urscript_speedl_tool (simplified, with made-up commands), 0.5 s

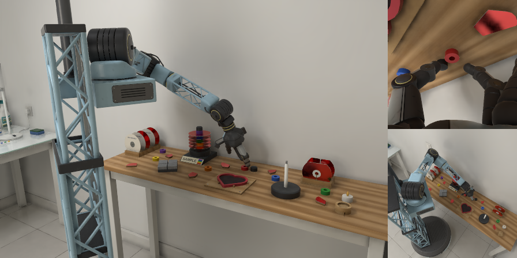R 224 552 1490, 39 91 13, -22 -4 97, 48, tips 0 -37 176, 30 124 157, 0 35 178, -30 124 157. Camera 1403, -1 25 97, 100 3 0

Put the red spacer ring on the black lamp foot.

speedl(in_tool([0.018, -0.002, 0.038, 0.00, 0.00, 0.00]), a=5)
rq_move(195)
set_thumb([0.000, 0.010, -0.003])
set_index([0.000, -0.007, 0.006])
set_middle([0.000, -0.014, -0.003])
set_ring([0.000, -0.007, 0.006])
